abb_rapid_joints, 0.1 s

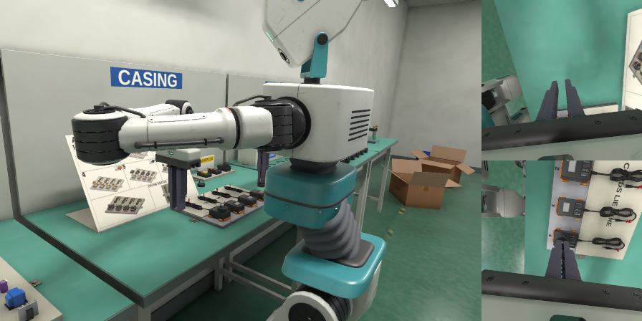R joints 104 53 -107 135 -88 80 -8, 313 -188 891, 0 0 -100, 100 0 0, 3. L joints 82 59 -81 131 -91 94 -19, 339 220 900, 0 0 -100, 100 0 0, 16. Torso joints 332. Base. Camera -264 782 1227, 56 -80 -23, -81 -58 5
T_ROB_R: MoveAbsJ [104.4,52.5,-107.1,135.4,-87.9,80.1,-8.5], vmax, fine, tool0;
T_ROB_R: g_MoveTo 3.0;
T_ROB_L: MoveAbsJ [82.2,59.4,-80.8,131.0,-91.3,94.2,-18.6], vmax, fine, tool0;
T_ROB_L: g_MoveTo 16.0;
Set_torso [332.0];
Set_base [0.0,0.0,0.0];

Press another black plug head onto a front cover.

T_ROB_R: MoveAbsJ [104.1,52.3,-108.2,135.4,-88.9,79.3,-8.4], vmax, fine, tool0;
T_ROB_R: g_MoveTo 0.0;
T_ROB_L: MoveAbsJ [82.3,59.4,-80.9,131.0,-91.4,94.2,-18.5], vmax, fine, tool0;
Set_base [0.2,0.0,0.0];
